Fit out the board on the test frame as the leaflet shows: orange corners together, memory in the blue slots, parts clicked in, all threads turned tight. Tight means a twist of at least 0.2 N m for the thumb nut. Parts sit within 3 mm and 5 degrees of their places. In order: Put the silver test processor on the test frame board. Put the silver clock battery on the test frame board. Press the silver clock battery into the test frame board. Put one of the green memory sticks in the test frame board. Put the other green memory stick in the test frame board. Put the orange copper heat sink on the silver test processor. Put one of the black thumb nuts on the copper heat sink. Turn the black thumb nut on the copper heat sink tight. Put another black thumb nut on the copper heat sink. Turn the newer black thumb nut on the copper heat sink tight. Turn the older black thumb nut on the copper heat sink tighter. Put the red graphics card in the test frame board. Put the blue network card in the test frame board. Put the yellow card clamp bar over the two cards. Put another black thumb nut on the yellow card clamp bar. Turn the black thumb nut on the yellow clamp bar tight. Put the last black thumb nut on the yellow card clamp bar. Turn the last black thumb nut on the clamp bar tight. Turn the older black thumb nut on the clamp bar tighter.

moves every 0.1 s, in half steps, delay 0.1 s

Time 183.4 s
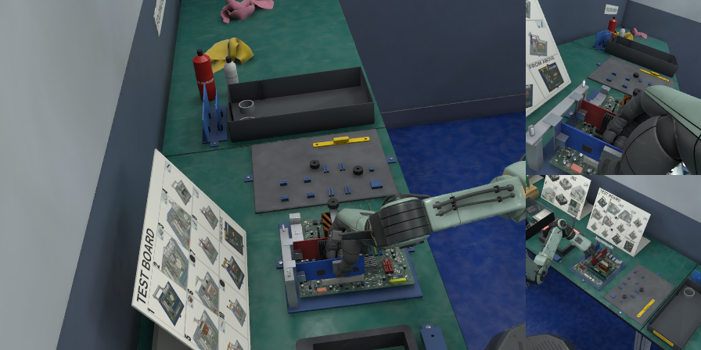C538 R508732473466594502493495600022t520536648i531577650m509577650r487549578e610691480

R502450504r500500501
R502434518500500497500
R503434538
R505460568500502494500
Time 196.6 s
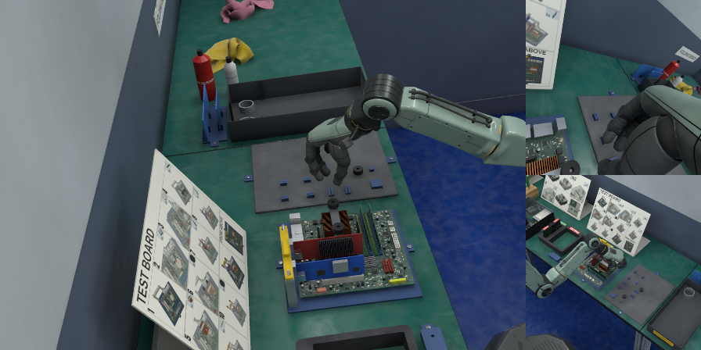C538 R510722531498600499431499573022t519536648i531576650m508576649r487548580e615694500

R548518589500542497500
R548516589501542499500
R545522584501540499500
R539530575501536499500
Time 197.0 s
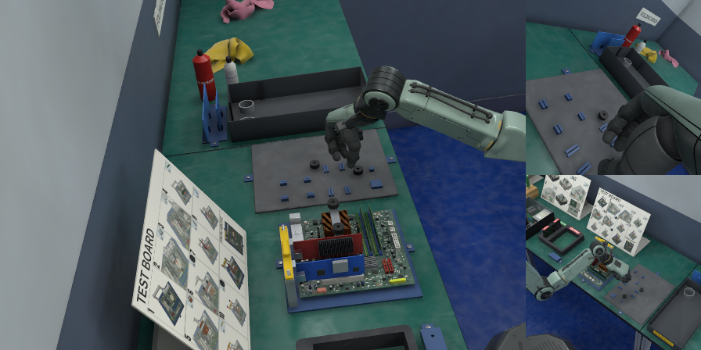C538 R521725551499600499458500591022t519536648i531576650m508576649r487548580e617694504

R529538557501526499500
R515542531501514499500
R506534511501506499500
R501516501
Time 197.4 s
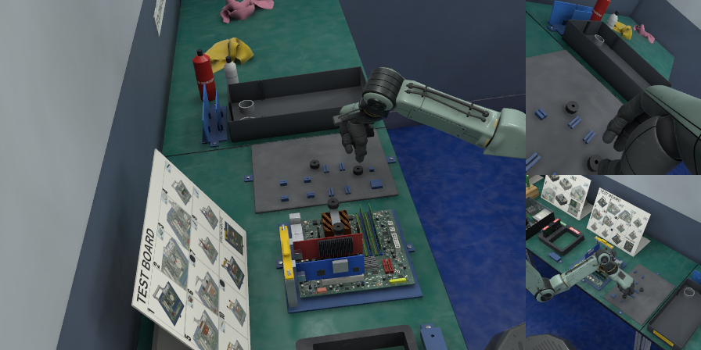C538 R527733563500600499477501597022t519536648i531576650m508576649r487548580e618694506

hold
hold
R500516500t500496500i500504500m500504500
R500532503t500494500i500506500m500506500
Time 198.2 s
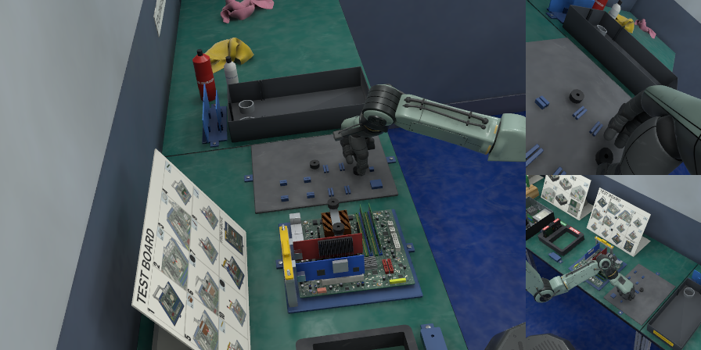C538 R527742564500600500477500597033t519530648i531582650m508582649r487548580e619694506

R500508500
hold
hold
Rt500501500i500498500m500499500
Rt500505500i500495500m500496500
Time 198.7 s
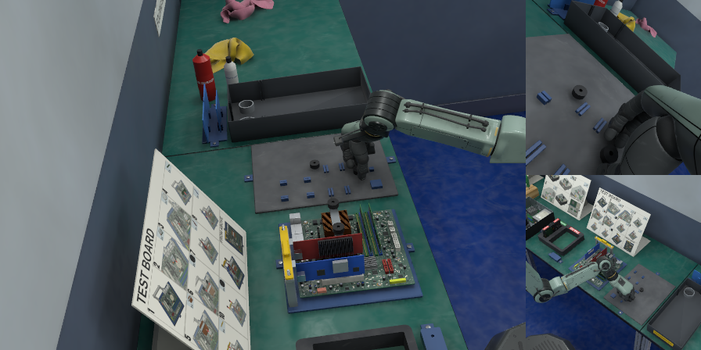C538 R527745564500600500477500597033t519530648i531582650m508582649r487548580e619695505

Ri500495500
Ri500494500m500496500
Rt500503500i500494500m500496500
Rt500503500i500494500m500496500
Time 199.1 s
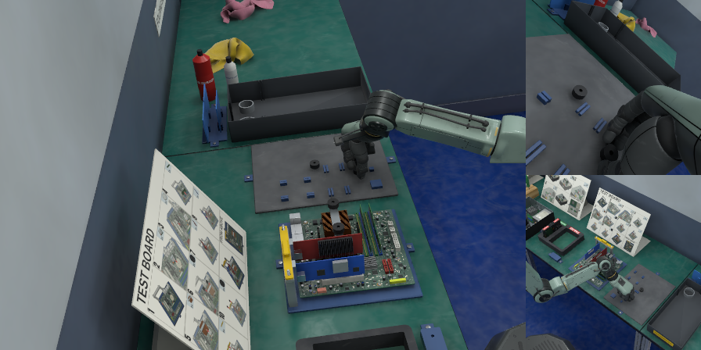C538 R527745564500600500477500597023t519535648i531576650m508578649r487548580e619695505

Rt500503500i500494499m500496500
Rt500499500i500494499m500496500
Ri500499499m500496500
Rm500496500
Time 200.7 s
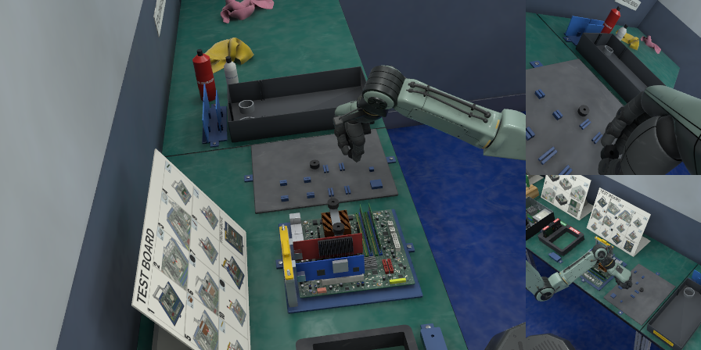C538 R523725555500600501465499594014t519537648i531570649m508571649r487549571e617694504

R457476402499462499500t501514496
R457482399499460499500t501513497i498493498m500492497r500501498
R456482398497458500500
R455482399497458500500
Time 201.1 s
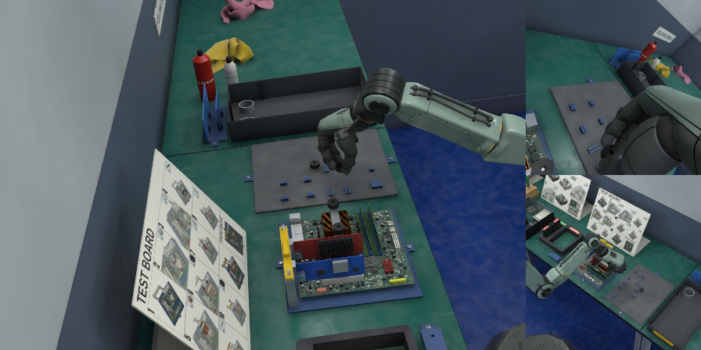C538 R514719533501600501439500580014t519537648i531569650m508571649r487551568e615694501

R455482399497460500500
R456482398497460500500
R457482399497460500500
R456482401497460500500
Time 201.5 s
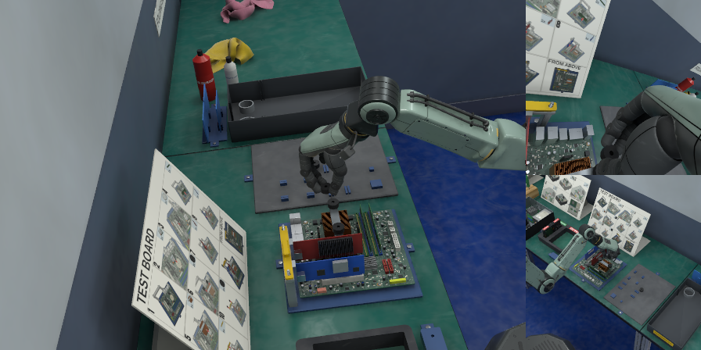C538 R504715511501600500418501557014t519537648i531569650m508571650r487551568e611693497

R457482399497458500500
R456482398497458500500
R455482399497460500500
R456484401497460500500
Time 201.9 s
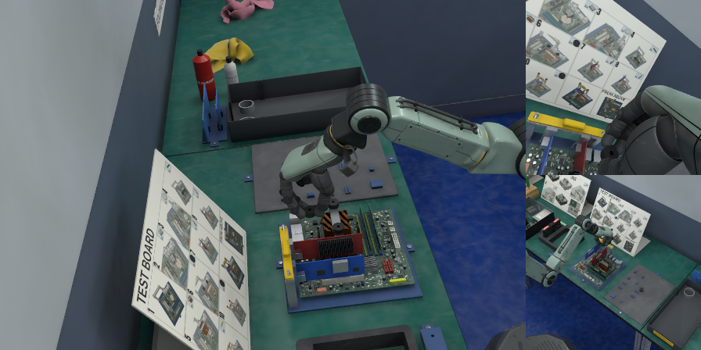C538 R495711489502600500404502530014t519537648i531569650m508571650r487551568e603690493

R456490401499460501500
R460506408499464501500
R467524422497470500500
R479540453497480500500
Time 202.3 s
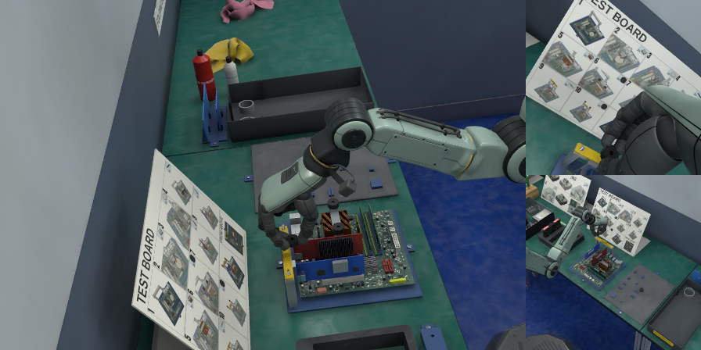C538 R486711468502600501400502502014t519537648i531569650m508571650r487551568e594685487

R489542479499490501500
R498528493
R501510499
Rt501512497i499494498m500494497r500501499
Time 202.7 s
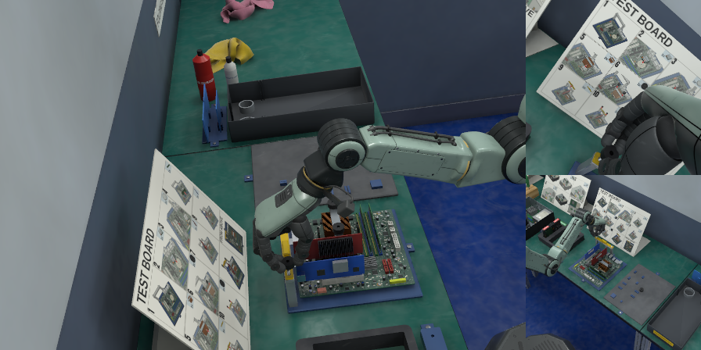C538 R484718463502600500400502495014t519537648i531569650m508571650r487551568e593684486

Rt500509498i499495499m500495498
R499500501
R497502503
R497504503499500501500
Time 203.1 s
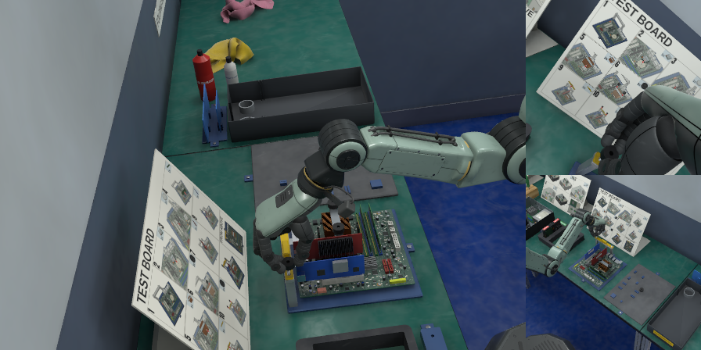C538 R484718463502600500400502495015t519536649i531569650m508571650r487552567e594684486

R499506501
R500508500
R500508500
R500506500
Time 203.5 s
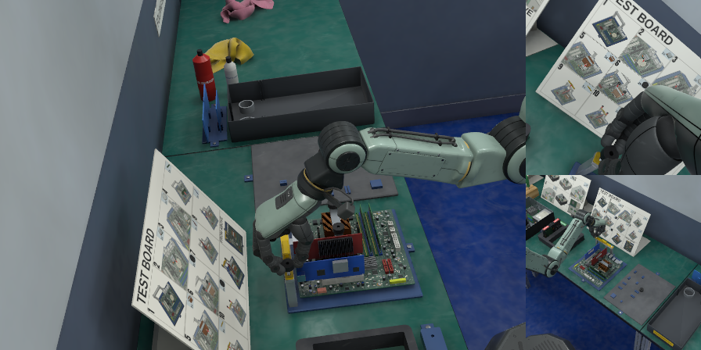C538 R483720463501600499400501495015t519536649i531569650m508571650r487552567e594684486

R500504500
R500506500
R500506500
R500506500
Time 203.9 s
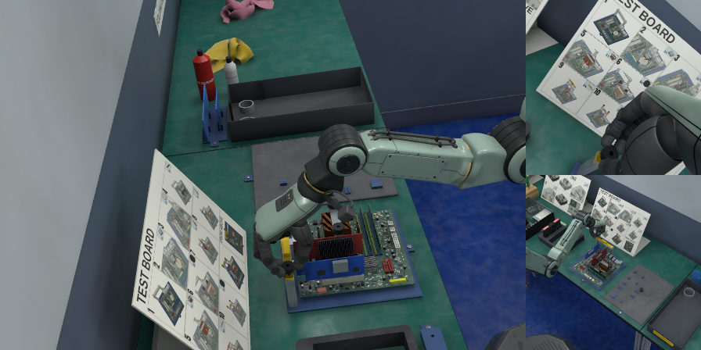C538 R483721463501600499400501495015t519536649i531569650m508571650r487552567e594685486

R500506500
R500506500
R500504500
hold
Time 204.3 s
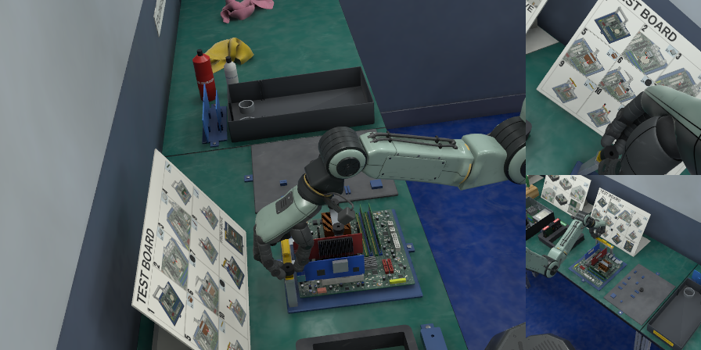C538 R483722463501600499400501495015t519536649i531569650m508571650r487552567e594685486

Rt501512497i499495498
Rt502513496m500494497
Rt501511497i499496498m500495498
Rt500503499i500499499m500498499
Rt500499500i500500501m500501500
Ri500501500
Rt500499500i500501500m500501500
Rt500499500i500501500m500501500
Rt500497500i500503500m500504500
Rt500493500i500509500m500509500r500499504
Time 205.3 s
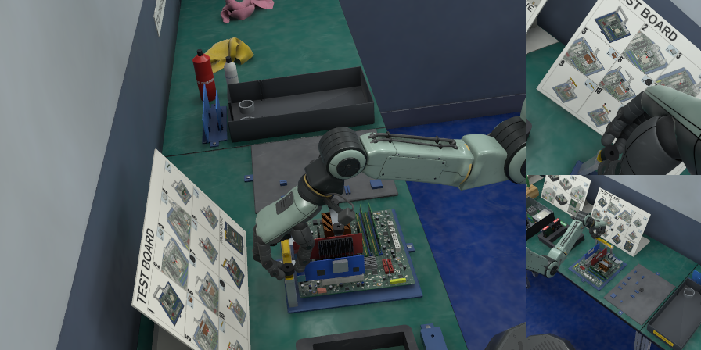C538 R483722463501600499400501495019t519534648i531571650m508572649r487552567e594685486

Rt501495500i500510500m500510500r500497507
Rt501498500i500507500m500505500r500497508
R499498499t501502500r500498508
R485498486501500501500t500503500r500500506
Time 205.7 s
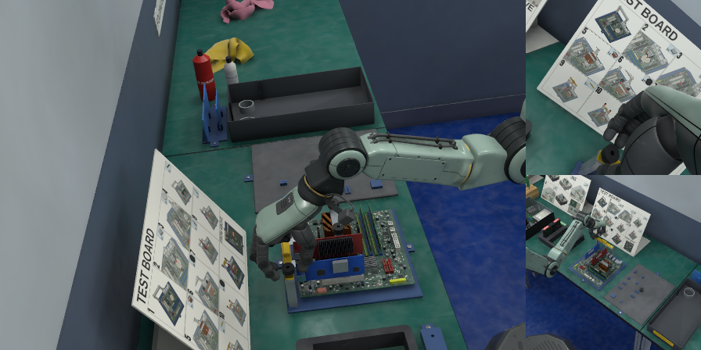C538 R483722463501600499400501495033t519529648i531581650m508582649r487549574e594685486

R471496473r500500504
R462496476500500503500
R459498491t501506499
R462500514t500508499
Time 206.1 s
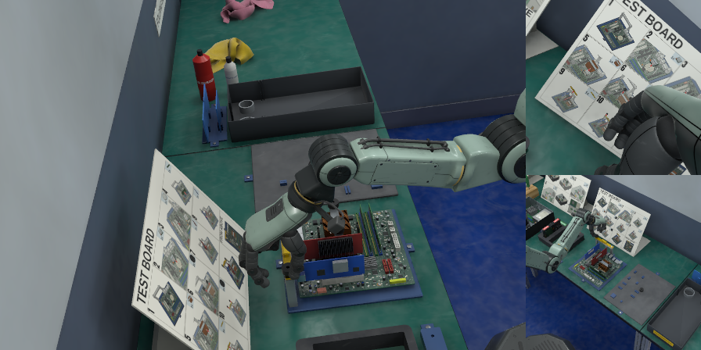C538 R477722459500600500400500495036t521526649i531581650m508581649r487548579e590682484

R473500532t498508499
R494500541t495506499
R514500541t494502500
R532502527t495498500
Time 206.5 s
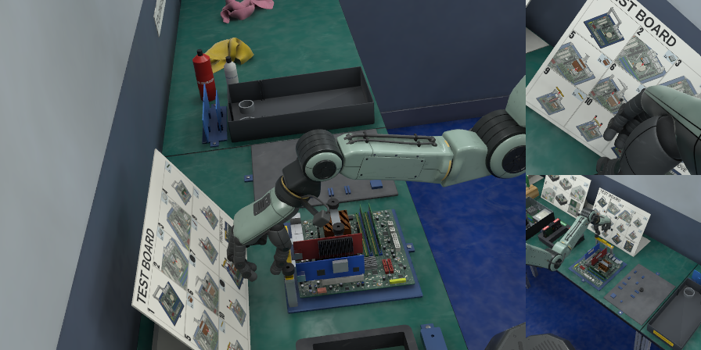C538 R473722465500600500400500495024t521538648i531581650m508581649r487548579e586679485

R540502507t497496501
R535504486t499493501
R526502470t501493501
R507502460t505492502
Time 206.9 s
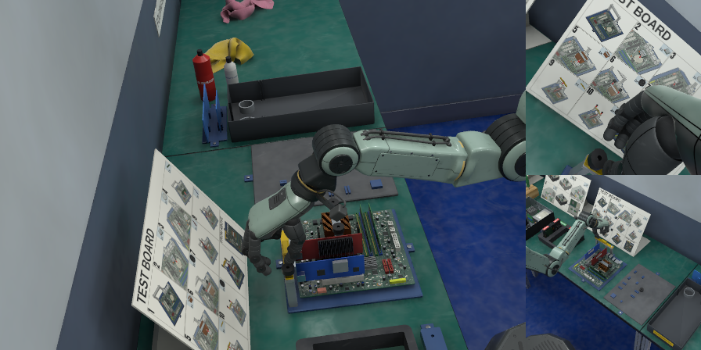C538 R480722466499600500400499495026t512535648i531581650m508581649r487548579e592684487

R487502458t508496501
R469500471t510501501
R459500488t509507500
R461498512t505510499
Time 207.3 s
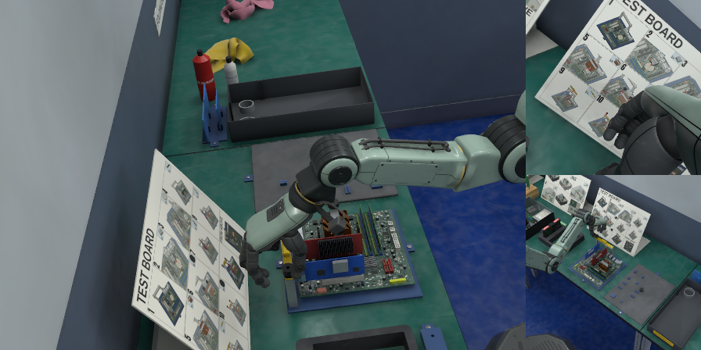C538 R477722459500600500400500495039t521523650i531581650m508581649r487548579e590682484

R473498532t501510498
R493498540t497509498
R512500539t494504499
R530502526t492499500
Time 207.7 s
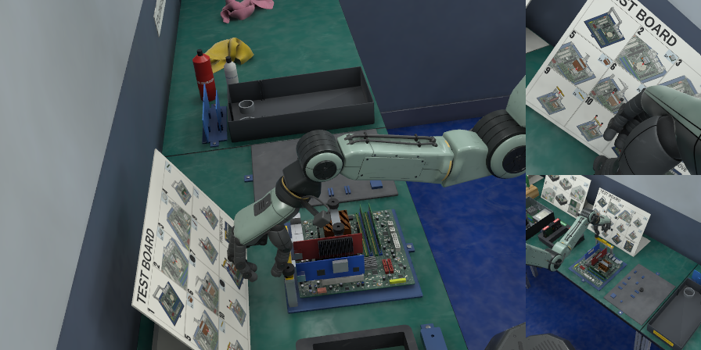C538 R473722465500600500400500495023t526538647i531581650m508581649r487548579e586680486

R540504510t493494501
R538504489t495489503
R530504471t498486503
R510504457t503486503
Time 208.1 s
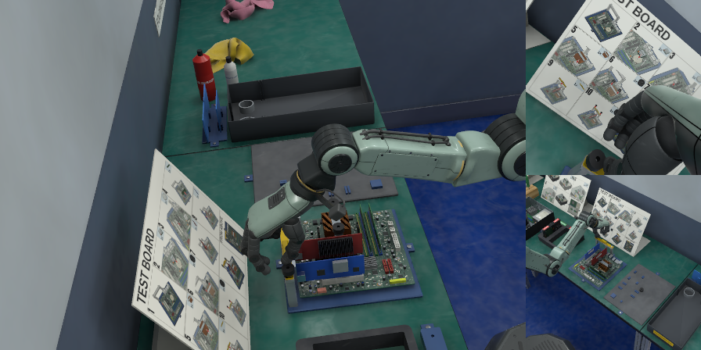C538 R480722466499600500400499495022t512539647i531581650m508581649r487548579e592684487

R490504455t508490502
R469502468t510498501
R460500487t508505501
R462498514t505508500
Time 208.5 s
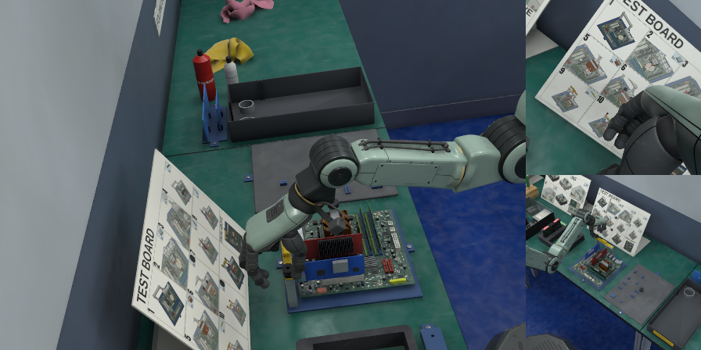C538 R477722459500600500400500495040t520521650i531581650m508581649r487548579e590682484

R474498533t502510499
R494500541t497509499
R513502542t494506499
R531504532t491499500
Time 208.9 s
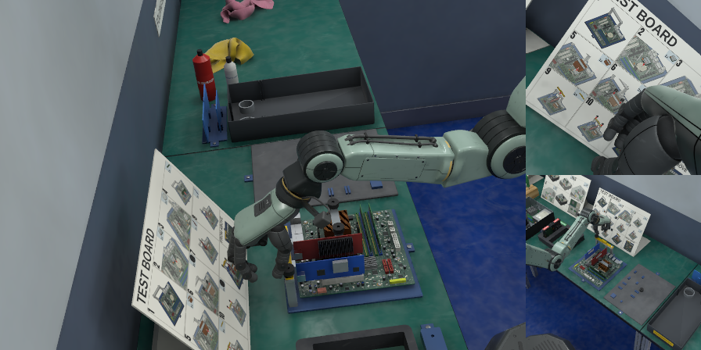C538 R473722464500600500400500495024t528537648i531581650m508581649r487548579e586680485

R541504514t491494501
R539504488t492489502
R532506467t496487502
R510504457t501488502
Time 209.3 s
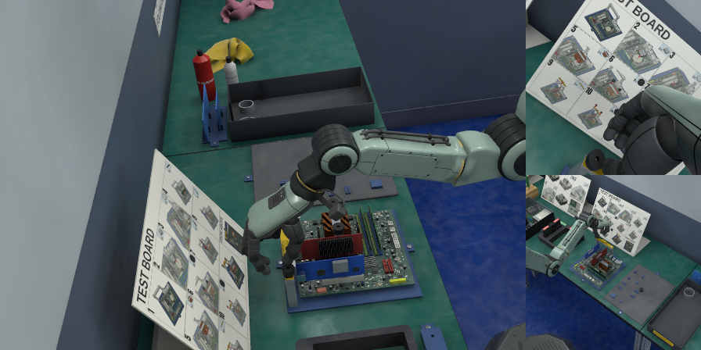C538 R480722466499600500400499495024t512537647i531581650m508581649r487548579e592684487

R489504456t507492501
R471502470t509499501
R461500488t509505500
R462498514t506510499
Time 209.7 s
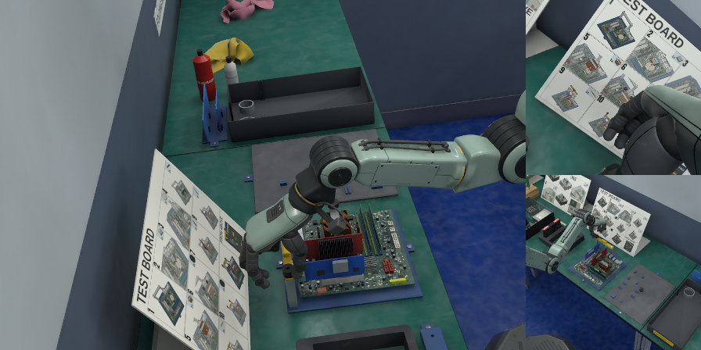C538 R477723459500600500400500495041t518520650i531581650m508581649r487548579e590682484

R473498532t502512499
R491500541t497512499
R511500544t493507499
R531502532t491501500
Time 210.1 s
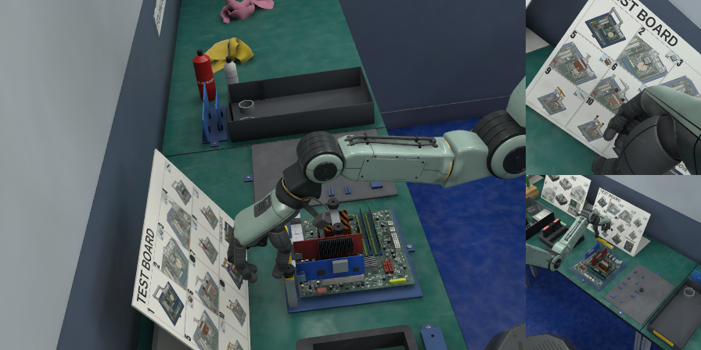C538 R473722464500600500400500495024t527537648i531581650m508581649r487548579e586680485

R541504512t492495500
R539506488t494491501
R532506469t498489502
R525504474t502489503
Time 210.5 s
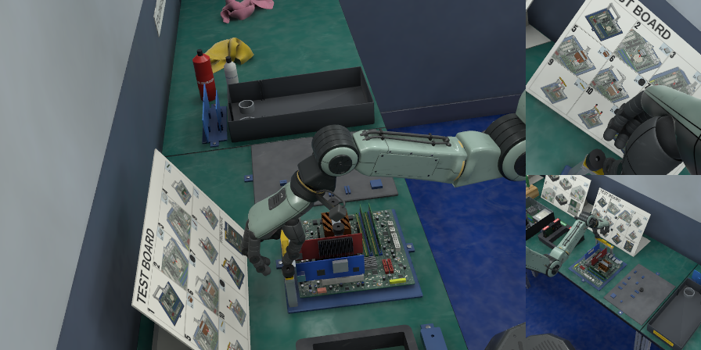C538 R480722466499600500400499495023t512538646i531581650m508581649r487548579e592684487

R519502485t507492502
R511500494t507497501
R504502501t503501500
Rt502503500
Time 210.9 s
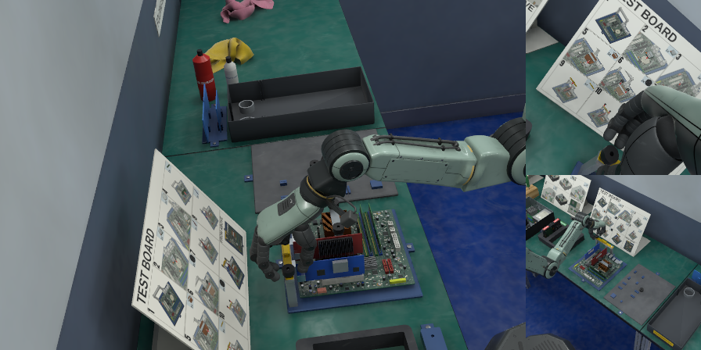C538 R483723463499600500400499495033t519528649i531581650m508581649r487548579e596685486

Rt500503500
R500500494
R502500472
R506500453
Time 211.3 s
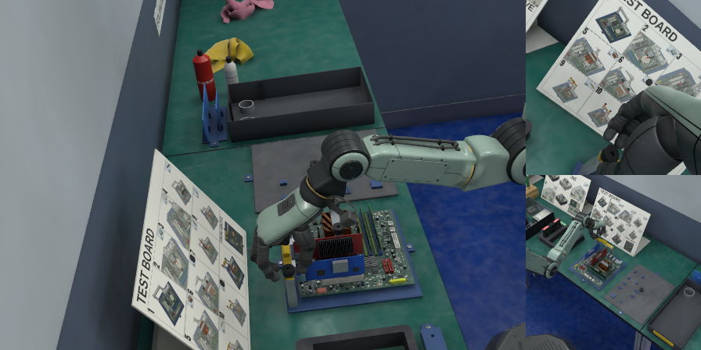C538 R483723462500600500400500495030t519531649i531581650m508581649r487548579e595685486

R514500483
R518500528
R509500561
R494500571
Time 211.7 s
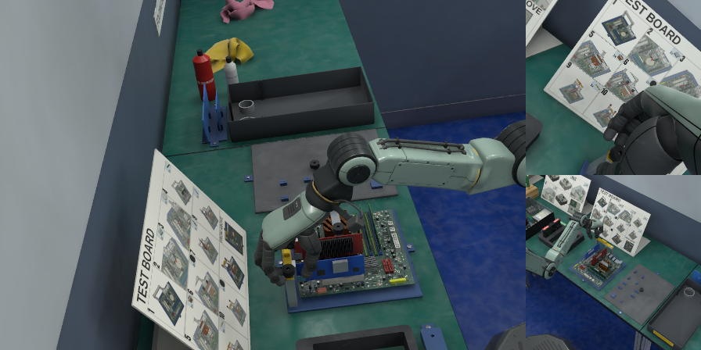C538 R486723462499600500400499495032t519531649i531581650m508584650r487548579e597686485

R479500546m500497500
R471500511i499496499
R476498467i500499500
R490500441
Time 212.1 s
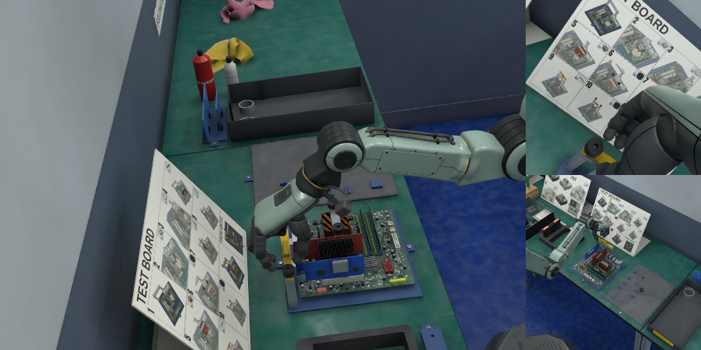C538 R481723469500600499400500495030t519531649i531580650m508581650r487548579e595685489

R507498466
R518492498t505505499
R514476511t504506499
R505456510500502500500t501502500
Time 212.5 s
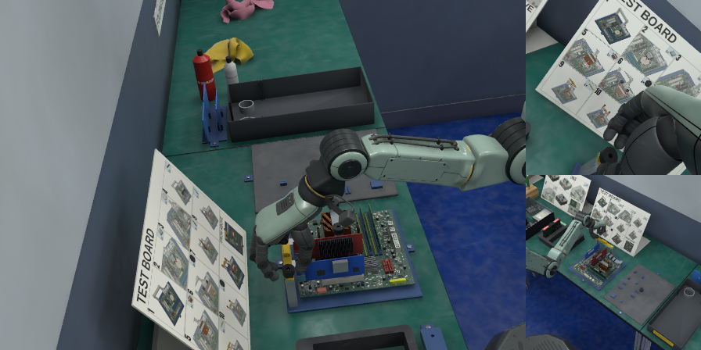C538 R483722463500600500400500495030t519531649i531581650m508580650r487548579e595685486

R502436518500506500500
R505428532500512500500t499499500
R510444562501522499500
R514470587500532497500
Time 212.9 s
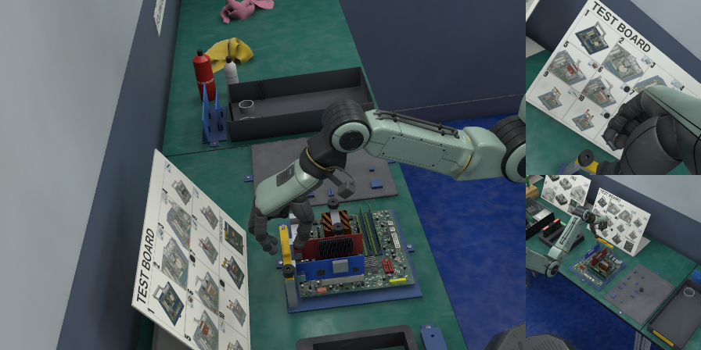C538 R484708469499600500400499502029t520532649i531581650m508580650r487548579e593684487

R516496600499536499500
R514512601501536499500
R516520600501536499500
R517520599501536499500
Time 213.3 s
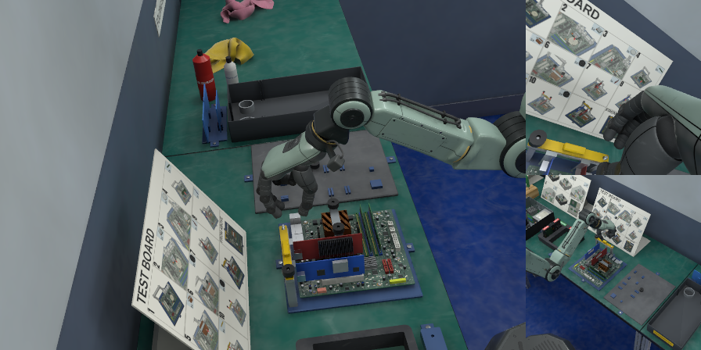C538 R488707491500600499404500528029t519532649i531581650m508580650r487548579e596686492

R517520601501536499500
R517520601503536500500
R516520600503536500500
R514520599501536499500
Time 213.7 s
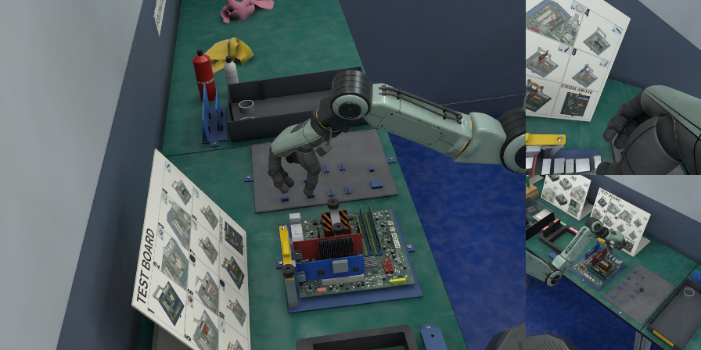C538 R492712513500600499415500553029t519532649i531581650m508580650r487548579e599688497

R514520599500536500500
R516518600501536501500
R516518600503536500500
R516518600503536500500
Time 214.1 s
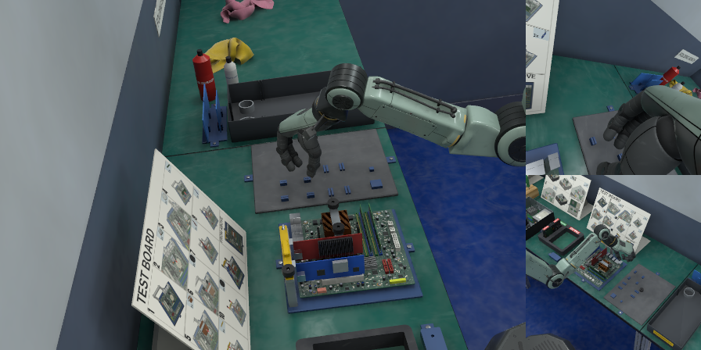C538 R495716535500600499433500575029t519532649i531581650m508580650r487548579e599687503

R514520599501536499500
R516520597501536499500
R516522597503536500500
R516530594503536500500
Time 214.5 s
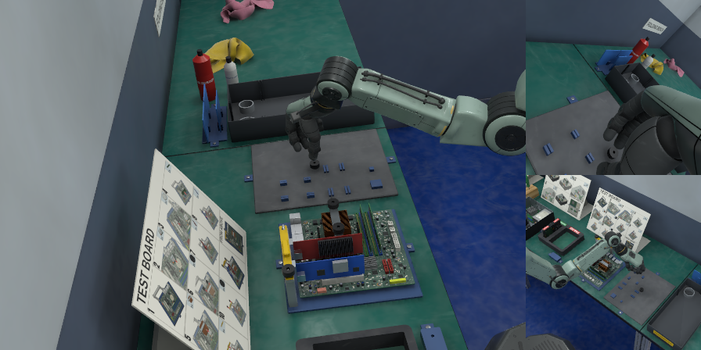C538 R498721557500600499456501590029t519532649i531581650m508580650r487548579e596685509

R514542582500530500500
R510552565501522501500
R505552538503514500500
R502544516
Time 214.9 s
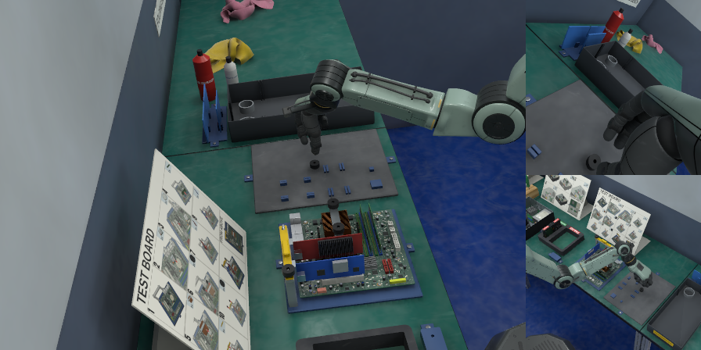C538 R501730574500600499476501597029t519532649i531581650m508580650r487548579e593683515

R500526503501502501500
hold
hold
hold
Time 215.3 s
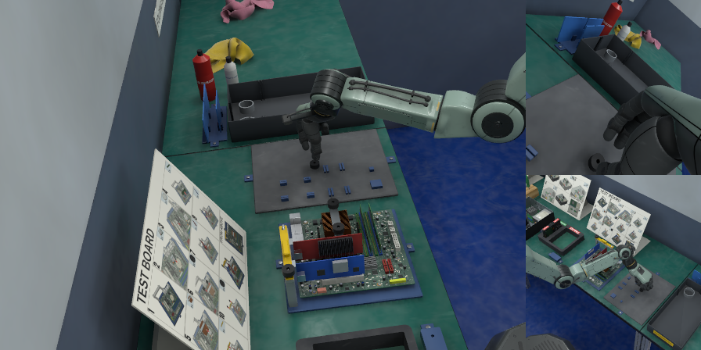C538 R501735575500600500478500598029t519532649i531581650m508580650r487548579e593682516

R500516500t500498500i500501500m500502500
R500532500i500502500
R501538499
R501536499
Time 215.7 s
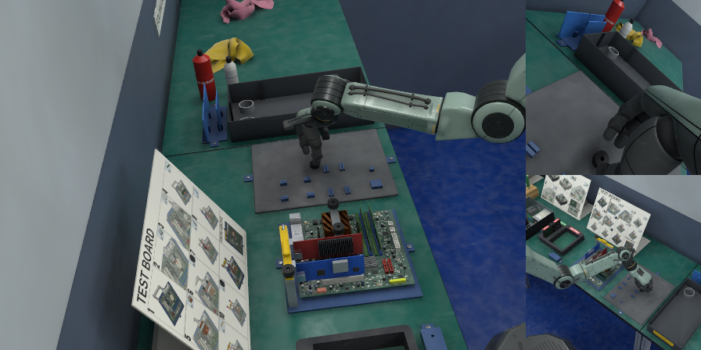C538 R501740575500600500478500597033t519530649i531582650m508582650r487548579e593682516

R500528500
R500518500
R500508500
hold
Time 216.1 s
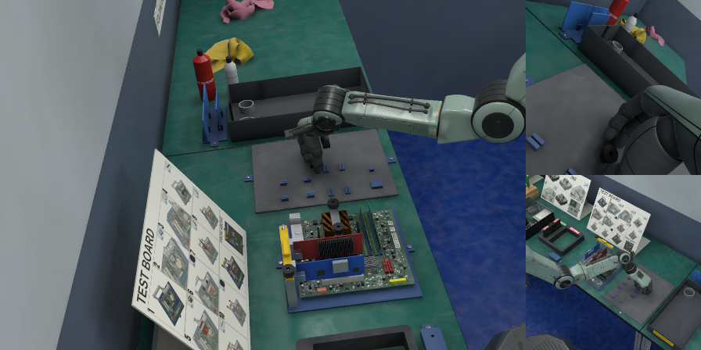C538 R501745575500600500478500597033t519530649i531582650m508582650r487548579e593682515

hold
Rt500504500i500496500m500496500
Rt500505500i500495500m500494500
Rt500505500i500495500
Rt500505500i500495500m500494500
Rt500504500i500495500m500494500
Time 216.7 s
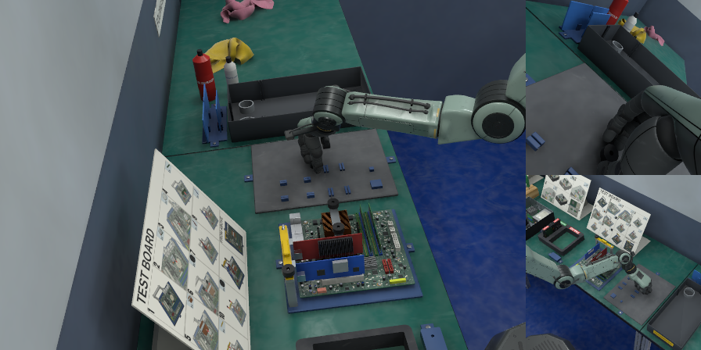C538 R501745574500600500478500597024t519534649i531578650m508577650r487548579e593682515

Rt500504500i500494500m500494500
Rt500500499i500494500m500499500
Ri500494500m500500499
Rt500504499i499498499m500497498
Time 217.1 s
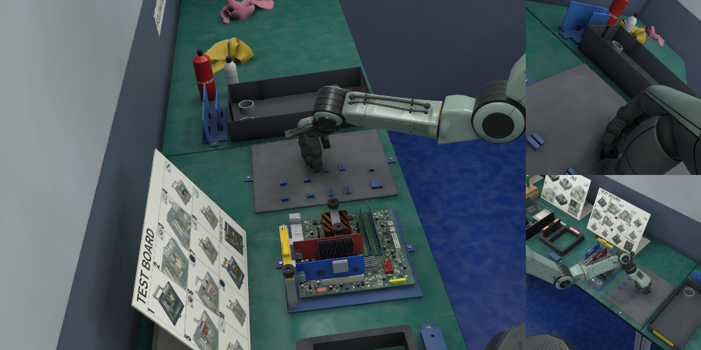C538 R501745575500600500478500597017t520536649i531572650m508573651r487548579e593682515

Rt501511498i499498498m499494498r500500498
Rt501514497i499497498m499493498r500500496
hold
R500488500i499495499r500500496
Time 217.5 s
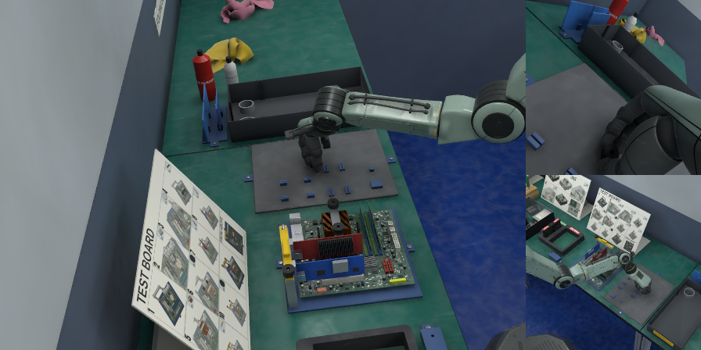C538 R501745574500600500478500597015t520537648i531571650m508572650r487548577e593682515

R500468500r500500497
R499444499501498499500i499494498r500500497
R498424493t501512497m500493497r500501497
R494416480500490500500t501513497i499494498r500501497
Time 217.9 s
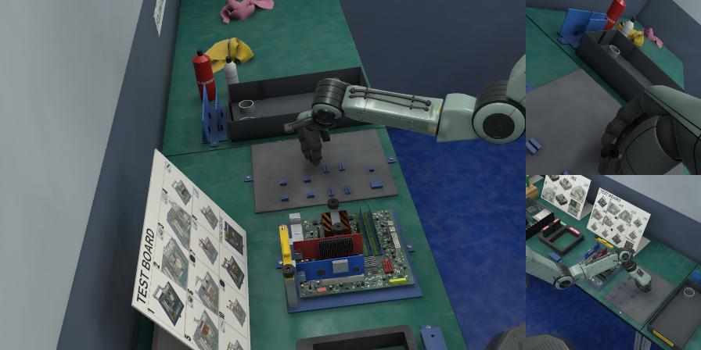C538 R501738574500600500477500597015t520538648i531571650m508572650r487548573e593683515

R490418461499480499500t501515496i498494498m500492497r500501497
R485430440499470499500i498493498r500501497
R481448421499460499500
R478468410499454499500r500501498
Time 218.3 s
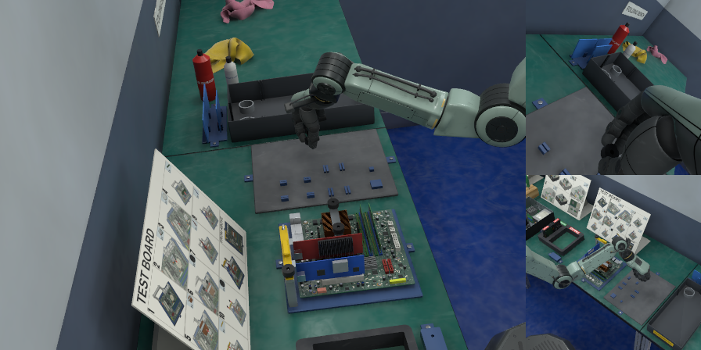C538 R499721566500600500464499593014t520538649i531571650m508572650r487550569e594684513

R476480406499452499500
R476484403497450500500
R476484403497450500500
R476484403497452500500
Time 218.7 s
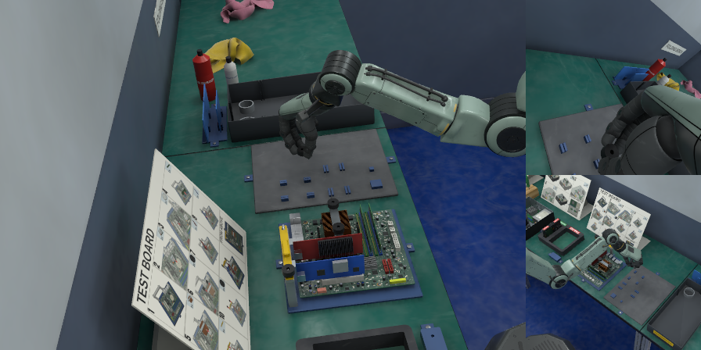C538 R494715546501600500433500574014t520538649i531571650m508572650r487551567e597686507

R476484403497452500500
R476486403499450499500
R476484403499450499500
R476484403497450500500
